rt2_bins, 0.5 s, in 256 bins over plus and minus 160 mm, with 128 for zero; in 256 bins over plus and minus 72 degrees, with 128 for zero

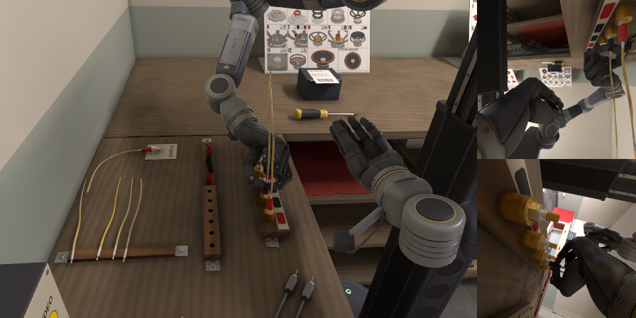R 317 17 59, 22 84 -50, -97 26 0, 0, tips 17 36 106, 19 56 108, 7 45 63, -10 43 56, -22 42 51. L 204 33 196, 34 -82 46, 48 57 66, 0, tips 15 -41 123, 22 -51 126, 4 -50 125, -12 -51 122, -27 -53 109. Base. Camera 466 542 493, -14 -82 -56, -99 15 3

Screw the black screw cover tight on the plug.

0 123 128 128 128 128 178 248 126 111 137 125 145 138 128 128 128 128 128 128 128 128 128 128 128 128 128 128 128 255 128 128 128 128 128 128 128 128 128 128 128 128 128 128 128 128 128 128
